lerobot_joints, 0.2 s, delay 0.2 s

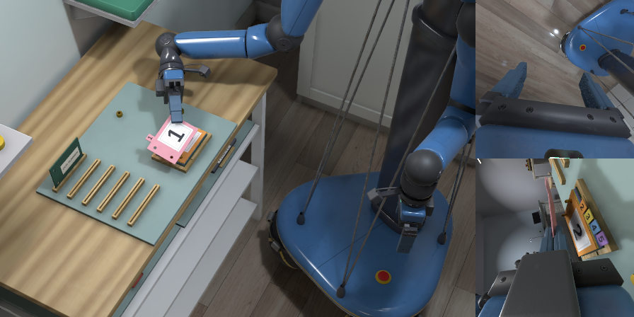R joints 45 10 71 74 -102 -18, 479 -316 86, 49 84 -24, -4 -26 -97, 6. L joints 21 -23 138 1 -114 116, 267 282 106, 3 -1 -100, -69 -72 -1, 94. Torso joints 673. Base. Camera 1164 850 1607, -38 -50 -78, -80 61 0
{"right_j1.pos": 44.7, "right_j2.pos": 10.1, "right_j3.pos": 71.2, "right_j4.pos": 73.6, "right_j5.pos": -101.7, "right_j6.pos": -17.9, "right_grip.pos": 6, "left_j1.pos": 20.8, "left_j2.pos": -23.4, "left_j3.pos": 138.3, "left_j4.pos": 1.2, "left_j5.pos": -113.6, "left_j6.pos": 115.9, "left_grip.pos": 100, "t1.pos": 672.5, "forward.pos": 0.0, "left.pos": 0.0, "turn_left.pos": 0.0}

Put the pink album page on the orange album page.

{"right_j1.pos": 48.3, "right_j2.pos": 11.0, "right_j3.pos": 65.0, "right_j4.pos": 74.9, "right_j5.pos": -106.5, "right_j6.pos": -11.6, "right_grip.pos": 0, "left_j1.pos": 20.8, "left_j2.pos": -23.4, "left_j3.pos": 138.2, "left_j4.pos": 1.2, "left_j5.pos": -113.6, "left_j6.pos": 115.9, "left_grip.pos": 100, "t1.pos": 672.6, "forward.pos": 0.1, "left.pos": 0.1, "turn_left.pos": 0.0}
